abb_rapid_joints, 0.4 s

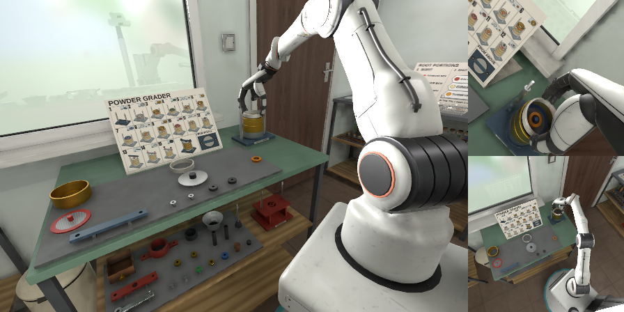R joints 40 37 67 15 58 -70, 697 -397 148, 0 -1 -100, 100 1 0, 85, tips 22 14 177, 34 120 178, 9 120 178, -14 61 79, -31 60 72. Torso joints 405. Base. Camera 56 403 392, 63 -64 -43, -73 -68 -6
MoveAbsJ [39.7,37.3,66.8,14.5,58.4,-70.4], vmax, fine, tool0;
g_MoveTo 85.1;
Set_thumb [22.2,13.9,176.6];
Set_index [34.0,120.2,178.3];
Set_middle [9.0,120.4,177.8];
Set_ring [-14.2,61.5,79.0];
Set_little [-31.4,59.7,72.4];
Set_torso [404.7];
Set_base [0.0,0.0,0.0];

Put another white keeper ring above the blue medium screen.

MoveAbsJ [39.8,37.4,67.9,15.9,56.9,-71.4], vmax, fine, tool0;
g_MoveTo 70.5;
Set_thumb [22.4,29.1,175.6];
Set_index [33.4,112.2,178.1];
Set_middle [8.8,112.4,176.9];
Set_ring [-14.4,61.9,78.6];
Set_little [-30.8,59.6,72.5];
Set_base [0.1,0.2,0.0];
